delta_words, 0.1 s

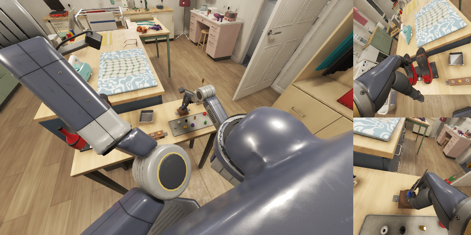R 42 542 555, -35 94 -1, -3 0 100, 7, tips 15 31 124, 15 61 125, 7 45 63, -10 42 56, -22 42 51. L -284 254 287, 0 100 0, 63 0 -77, 96, tips 15 12 123, 21 -106 124, 4 -106 125, -13 -107 122, -28 -104 102. Camera 598, 0 76 65, 100 0 0

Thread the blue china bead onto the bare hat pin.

R right 1 close 7t501504499i501496499m500500500r500501500l501499500 L right 0 tipaway 0
